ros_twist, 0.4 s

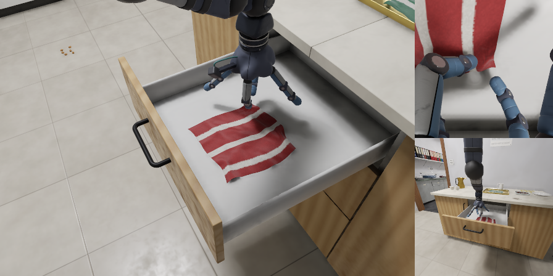R 221 54 669, 1 0 -100, 71 71 1, 28, tips 0 -22 147, 109 0 134, 0 22 146, -110 0 133. Base. Camera -106 -419 1204, 25 59 -77, 88 -46 -6

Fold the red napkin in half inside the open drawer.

twist: {linear: {x: 0.009, y: 0.013, z: -0.040}, angular: {x: 0.00, y: 0.00, z: 0.28}}
gripper: {position: 0.032}
thumb: {thumb_x: 0.000, thumb_y: -0.005, thumb_z: -0.003}
index: {index_x: 0.000, index_y: 0.000, index_z: 0.000}
middle: {middle_x: 0.000, middle_y: 0.005, middle_z: 0.000}
ring: {ring_x: 0.000, ring_y: 0.000, ring_z: 0.000}
cmd_vel: {linear: {x: 0.000, y: 0.000}, angular: {z: 0.000}}
